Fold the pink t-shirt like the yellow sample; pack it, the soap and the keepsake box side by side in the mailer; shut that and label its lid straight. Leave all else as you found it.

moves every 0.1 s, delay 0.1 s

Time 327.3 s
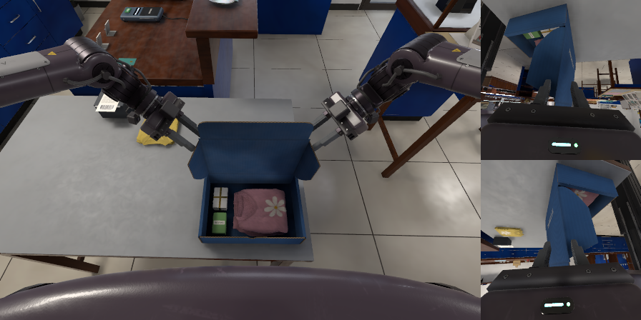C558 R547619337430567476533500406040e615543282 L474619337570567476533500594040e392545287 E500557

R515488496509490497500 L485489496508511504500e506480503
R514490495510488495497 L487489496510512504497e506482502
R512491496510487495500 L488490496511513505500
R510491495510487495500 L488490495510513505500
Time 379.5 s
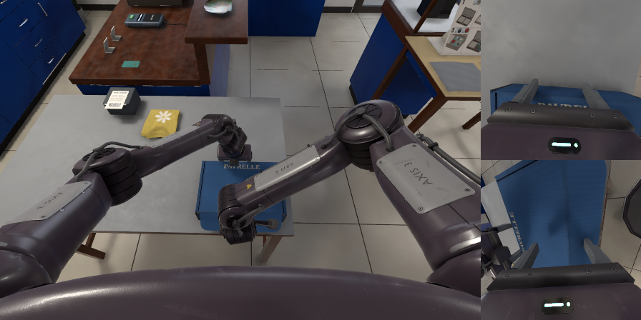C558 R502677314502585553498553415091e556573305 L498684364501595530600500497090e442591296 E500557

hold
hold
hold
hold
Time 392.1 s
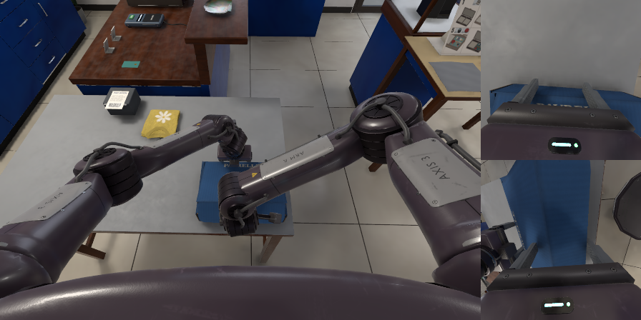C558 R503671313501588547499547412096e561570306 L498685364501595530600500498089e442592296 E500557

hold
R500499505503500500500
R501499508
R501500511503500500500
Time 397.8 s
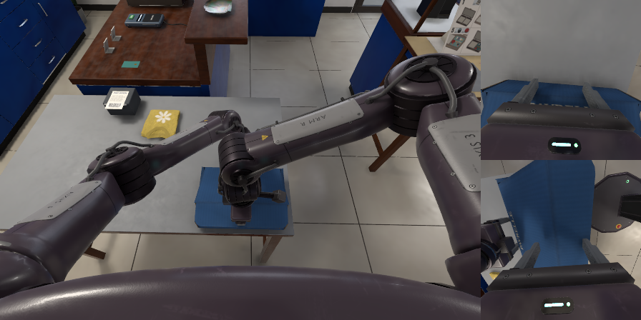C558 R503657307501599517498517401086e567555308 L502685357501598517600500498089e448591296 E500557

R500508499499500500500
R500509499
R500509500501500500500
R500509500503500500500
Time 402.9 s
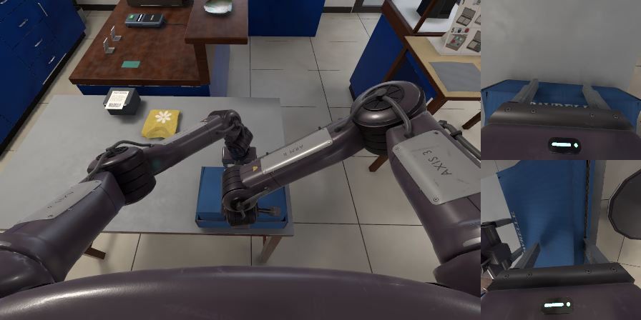C558 R503674314501592540499540408086e560566307 L502685358501598518600500498089e449591297 E500557

R500496486
R500495485499500500500
R500495486498500500500
R500496486498500500500
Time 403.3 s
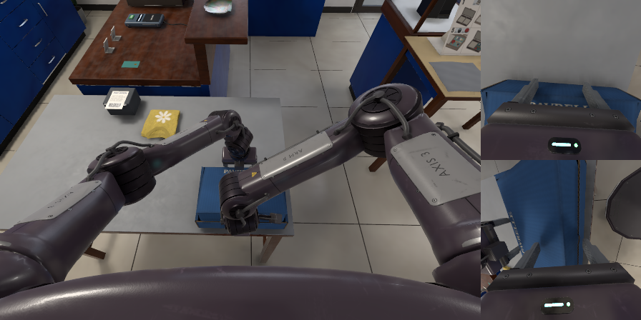C558 R503672309501592540499540408086e559567307 L502685357501598517600500498089e448591296 E500557

R500496486498500500500e499498501
R500497486497500500500e499497501
R500498487497500500500
R499503489498500500500
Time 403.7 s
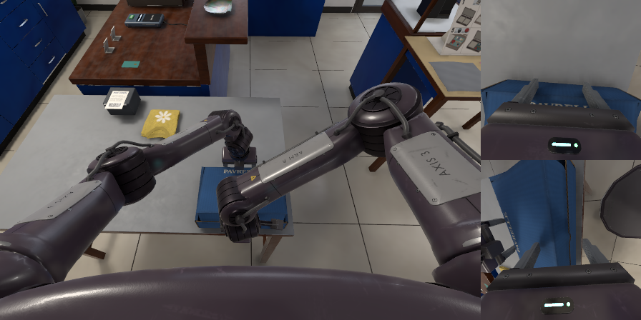C558 R503671304500593537499537407086e559566307 L502685357501598517600500498089e448591297 E500557

R500508493498500500500
R500510495498500500500
R500510496498500500500
R500508496498500500500
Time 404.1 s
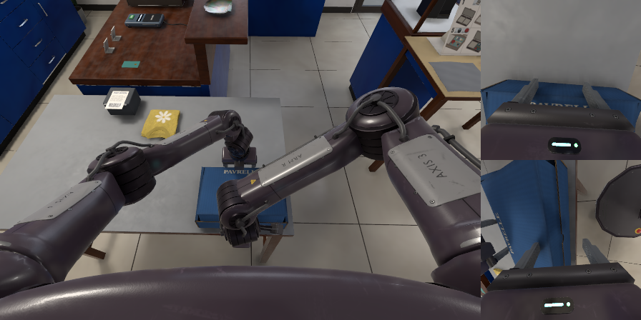C558 R503673301500594534499534406086e559568306 L502685357501598517600500498089e449591297 E500557

R500505497498500500500
hold
hold
hold
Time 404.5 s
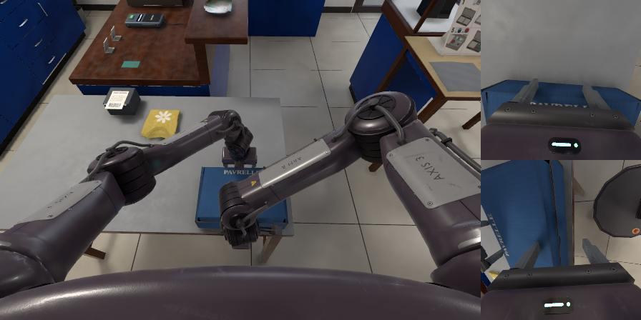C558 R503676300500595532499532405086e559570306 L502685357501598517600500498089e448591296 E500557

R500502498
R500505498499500500500
R500507498
R500509498499500500500
R500510498
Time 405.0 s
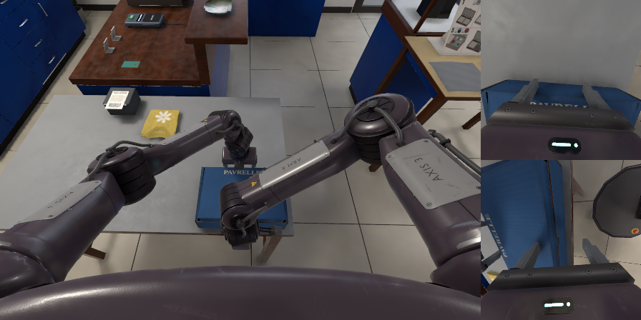C558 R503678300500595531499531405086e559571306 L502685357501598517600500498089e448591297 E500557

R500509498499500500500
R500507499
R500505499
hold
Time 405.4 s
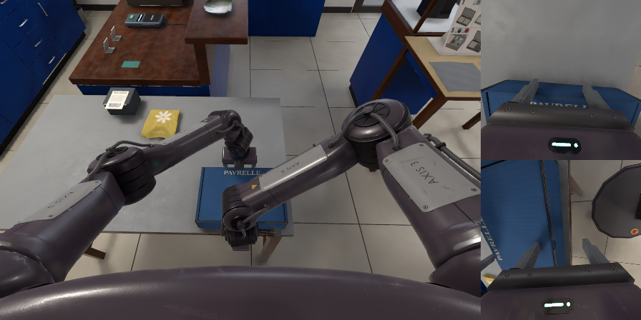C558 R503682299500595530499530405086e559573305 L502685357501598517600500498089e448591297 E500557

R500501499
hold
hold
R500501499
R500502499
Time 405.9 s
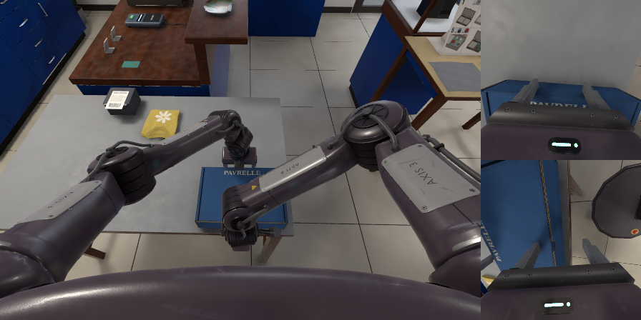C558 R503683299500595530499530405086e559573305 L502685357501598517600500498089e449591297 E500557

hold
hold
hold
R501494499 L498494502500499500500
R502487499500500500492e502490503 L496487505501498499495
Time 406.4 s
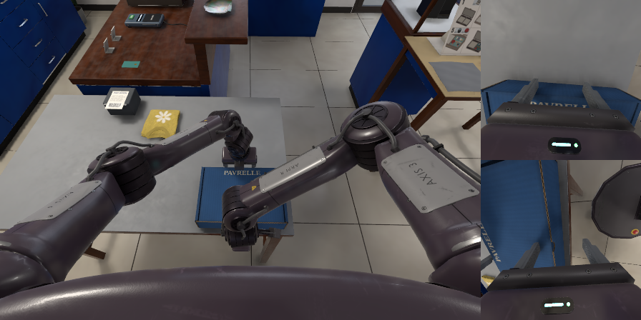C558 R503683299500595530499530405086e559574305 L502685357501598517600500498089e449591297 E500557

R503479500 L493477505502497497500
R504474501500500500484 L490469503503496496490
R505470502 L486463504505494494500
R506469502500500499490 L484464504506492493494
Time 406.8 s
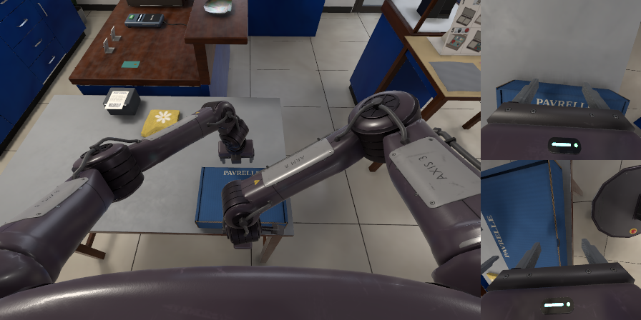C558 R504675300500595530499530405075e561568306 L499676360504598520600496502081e441590297 E500557

R507476502 L481474503506491492500
R508484503500500500496 L480484502507490490496
R510488503e512487501 L479489502508489490500
R510488502500500500496 L479491502508489490496
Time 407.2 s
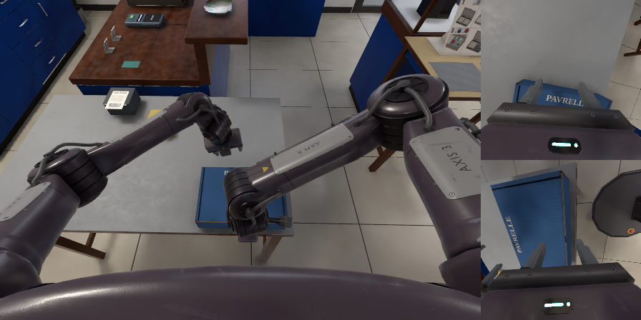C558 R507665301500595530499530405061e566562307 L492665362511595529598485513071e424590293 E500557

R510488502 L479491502508489490500
R509488502500500500496 L479490502508490490495
R510489502 L479489502508490489500
R510489502500500500496 L478490502508489489496
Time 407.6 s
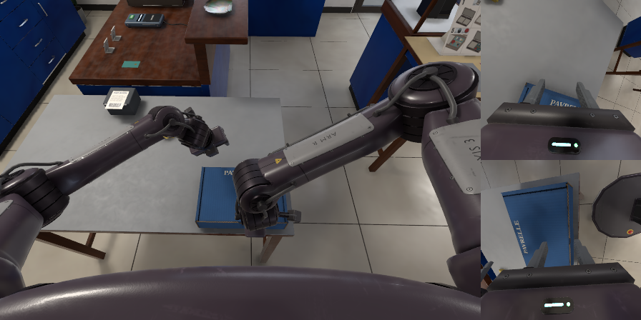C558 R511660303500596530499530404053e571557307 L483661363519588543591467526063e408592284 E500557

R510489502 L478490502508489490500
R510488502500500500496 L478490502508489490496
R510489503 L478490502508489490500
R509490502 L478491503508489490500
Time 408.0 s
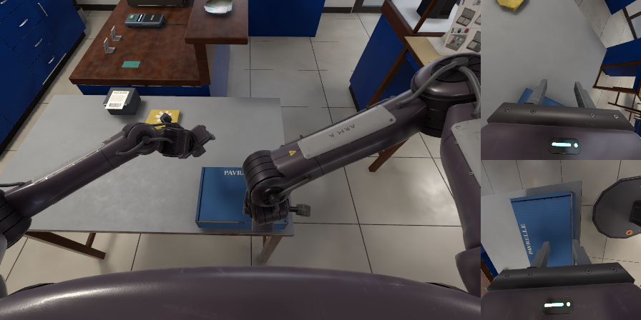C558 R516654304500596529499529404045e577553307 L472656365525577558577448536054e397591273 E500557

R508490502 L478493503508489490500
R508492501500501500496 L478495502509490490495
R507493501 L478495502509490490500
R507493501 L477496502508489490497
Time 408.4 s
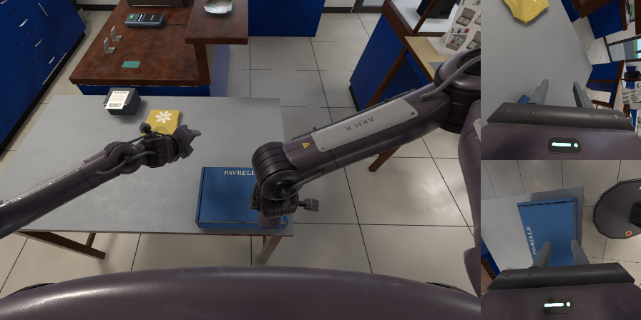C558 R519651305500596529499529404041e581550305 L463653366525567570563434541050e389590264 E500557

R507493501 L477496502508489490500
R507493501501500500496 L477496502508489490500
R507493501 L476495502508489490500
R507493501 L477495502508489490495
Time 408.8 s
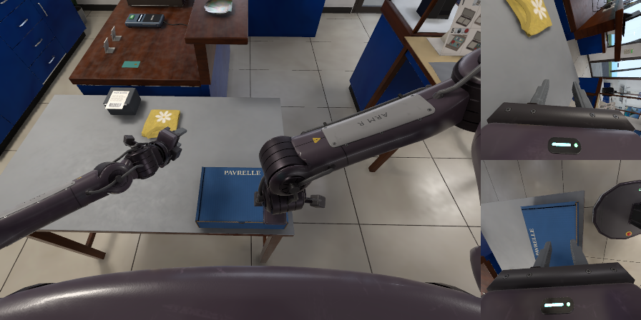C558 R522648307500596530498530405037e585548304 L451651368522553582543419540046e386589257 E500557

R507493501 L477496502508489490500
R507493501500500500495 L476496502509489491500
R508493501e508492496 L476496502509489490500
R507493500 L477496501508489490495
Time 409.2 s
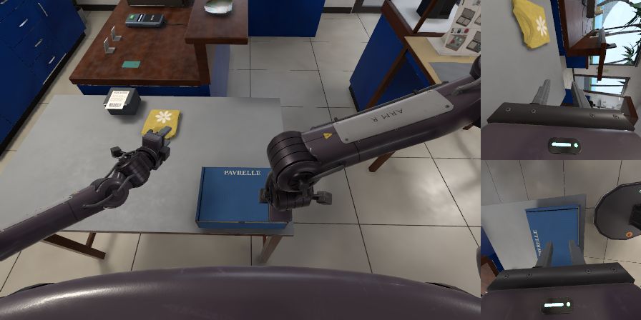C558 R525645308500595530498530405032e589546303 L440650370514539591523409535041e386591252 E500557

R506494500 L479496500507490491500
R506494501 L481496500506491493500
R505495500 L487497500505494495500
R503497499500500500497 L491498500503496496500
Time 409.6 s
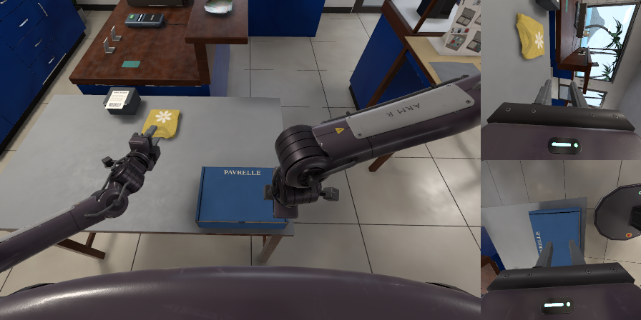C558 R527642308500595530498530405032e592543301 L430648370505528596505404528036e387593249 E500557

R502499499 L496498499502498498500
R501499500500500500497
R501499499500500500497 L501499499
hold
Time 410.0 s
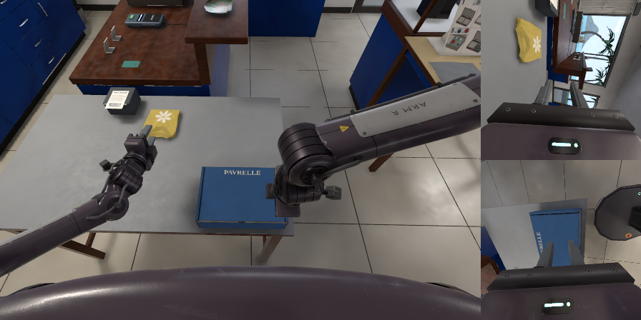C558 R528641308501595530498530405029e592543301 L427647370502524597501403524036e387594248 E500557

hold
R501500499
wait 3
L501499499
hold
L502499499
R502499499
hold
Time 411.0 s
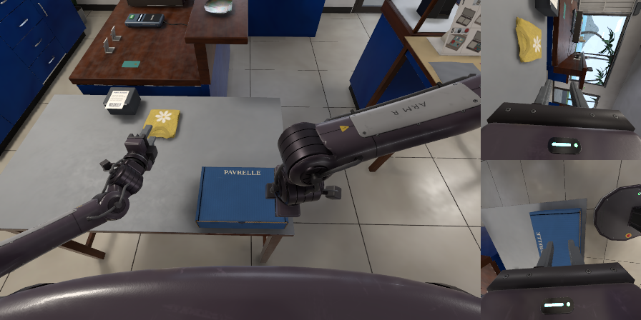C558 R528641308501595530498530405029e592543301 L428648371502524597501403524036e387594249 E500557

hold
hold
B501502500
B505509500
B512519500
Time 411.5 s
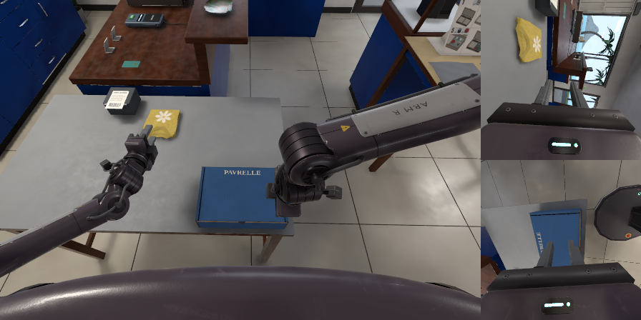C558 R528641309501595530498530405029e592543301 L428648371502524597501403524036e387594249 E500557

B518529500
B523537499
B527544499
B531549500
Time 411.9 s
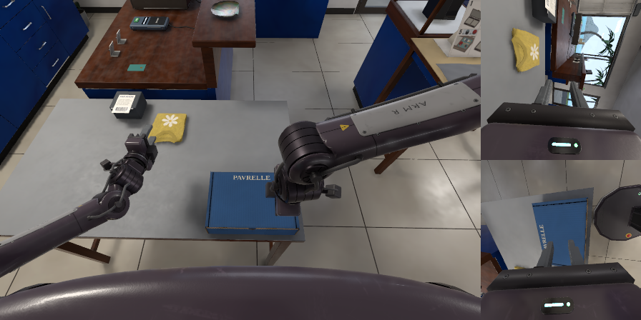C558 R527641309500595530498530405029e591543302 L427647371502524597501403524036e386595250 E500557

B533553500
B533554499
B533554499
B533552500
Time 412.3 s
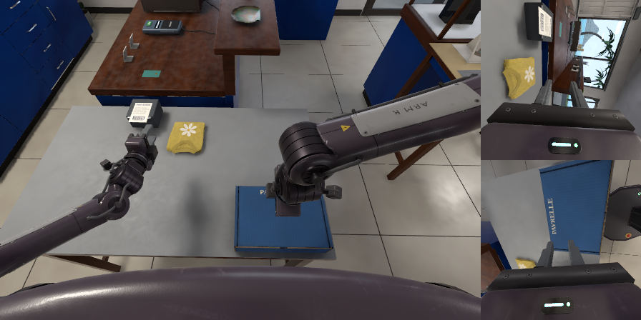C558 R528641309501595530498530405029e593543300 L428648371502524597501403524036e387594249 E500557

B531549500
R501500499 B527544499
B523537499
B518529500
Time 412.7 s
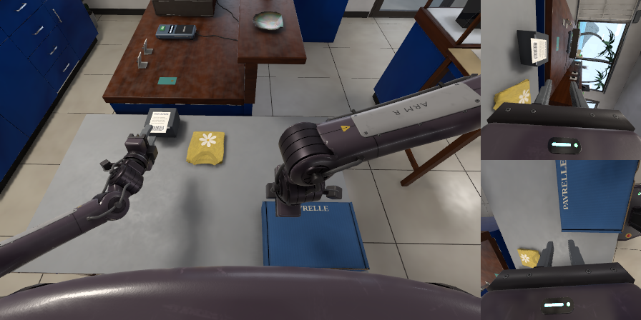C558 R528641308501595530498530405029e591542301 L428648370502525597501403525036e386594250 E500557

L504497497 B512520500
B506511500
hold
hold
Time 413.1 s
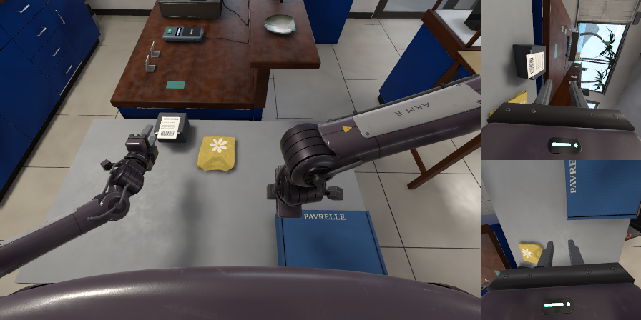C558 R529641308501596530498530405029e595542299 L429648370502525597501403525036e389594248 E500557

hold
hold
hold
hold
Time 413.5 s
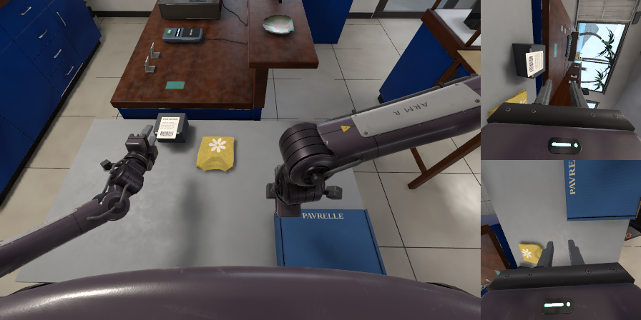C558 R528641309500595530498530405029e592543301 L428647371502524597501403524036e387595249 E500557

hold
hold
hold
hold
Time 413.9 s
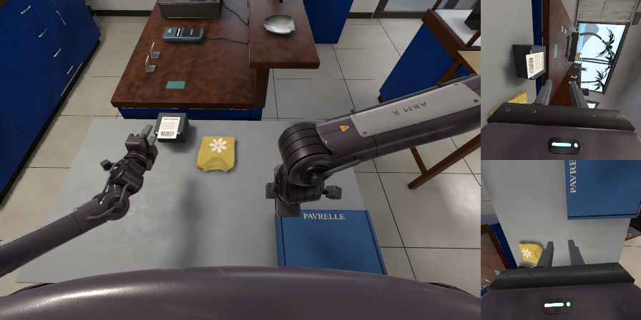C558 R528641308501595530498530405029e593543300 L428648371502524597501403524036e388594249 E500557

R501502499 L501501499
R500508499e500509500 L500508499e501510502
R500516499e500518500 L500516499e501519501
R501522499e501523500 L501522499e502524501
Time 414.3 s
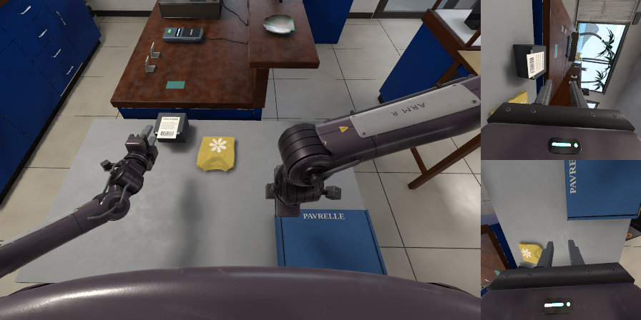C558 R528642309501595530498530405029e592543301 L428648371502524597501403524036e387595249 E500557

R501525499e500524500 L501524500e503524502
R501524499e500523500 L501523499e503523502
R501520499e501520500 L501518499e501521501
R501516499e501518499 L501515498e500519501
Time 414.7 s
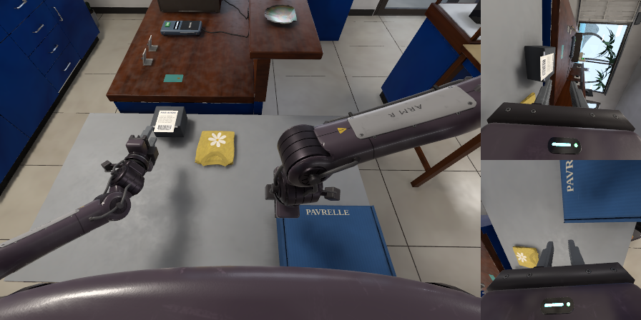C558 R528643309501595530498530405029e592544301 L428649371502524597501403524036e388595249 E500557

R501511498e501514499 L501510498e498516501
L501504499
hold
L501498499
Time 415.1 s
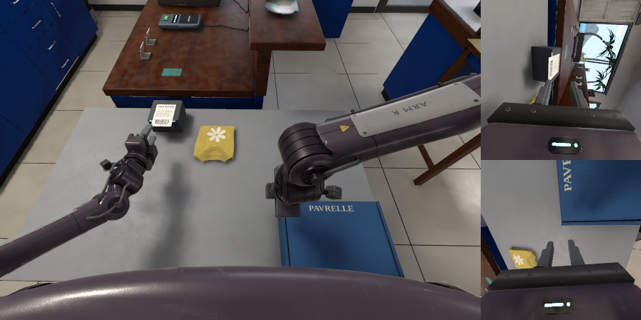C558 R528641308501596530498530405029e593542301 L428647371502524597501403524036e387594249 E500557

R501500499
hold
hold
L501499499500501502500
L501499500501501504500
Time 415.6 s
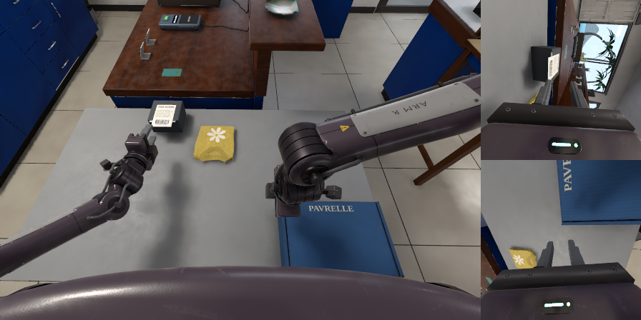C558 R528641309501595530498530405029e592542301 L428647371502524597501403524036e387594249 E500557

L501498500501501506500
L501498500501502508500
L500498500501503509500
L501498500501503510500
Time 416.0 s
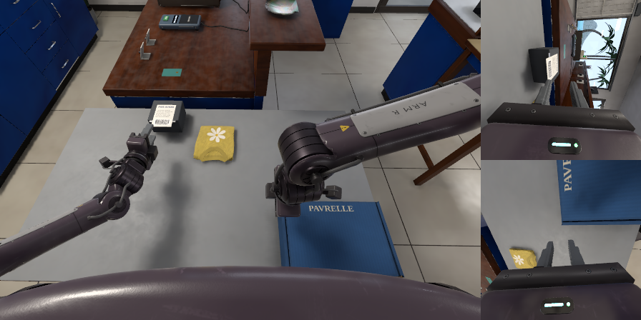C558 R528641309501595530498530405029e592542301 L428647371503523597512403523036e387594249 E500557

L501498500501503511500
L501498500501503511500
L501498500501503510500
L501498500502503510500
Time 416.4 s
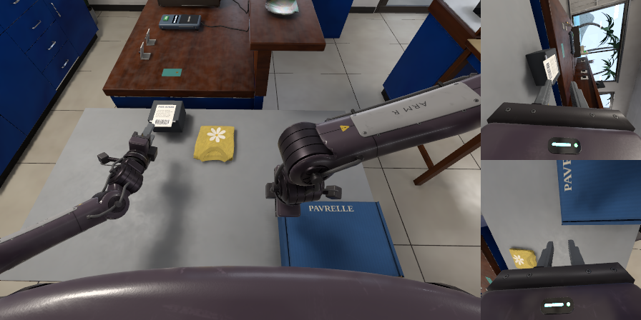C558 R528641309501595530498530405029e592542301 L428647372504523597528406521036e387594250 E500557

L501498500502503510500
L501498501501503510500
L501497501501502510500
L501498500501503510500
